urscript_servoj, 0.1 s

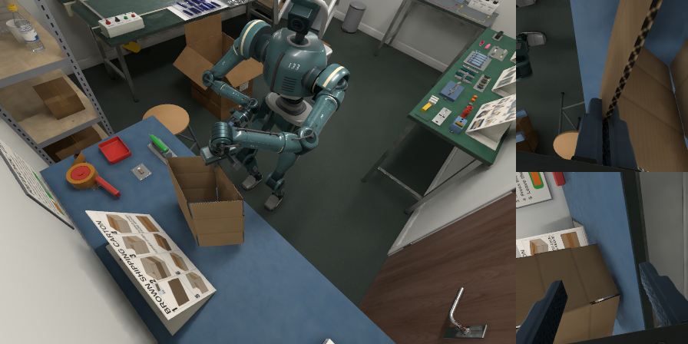R joints 30 33 -92 129 -40 -93 -3, 367 -67 106, 93 6 -36, -36 0 -93, 70. L joints 84 17 -62 56 83 -104 -68, 583 113 266, -7 -21 -97, 96 -28 -1, 3. Torso joints 431. Base. Camera 932 534 1019, -47 -32 -82, -68 72 11
servoj([0.5249, 0.5707, -1.5979, 2.2570, -0.6968, -1.6161, -0.0594]) # right
rq_move(94) # right
servoj([1.4640, 0.3037, -1.0870, 0.9861, 1.4492, -1.8116, -1.1936]) # left
rq_move(249) # left
set_torso([0.431])
set_base([0.000, 0.000, 0.0000])

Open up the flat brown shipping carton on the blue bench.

servoj([1.4030, 0.4146, -1.0169, 1.1000, 1.4947, -1.7778, -1.0699]) # left
rq_move(255) # left
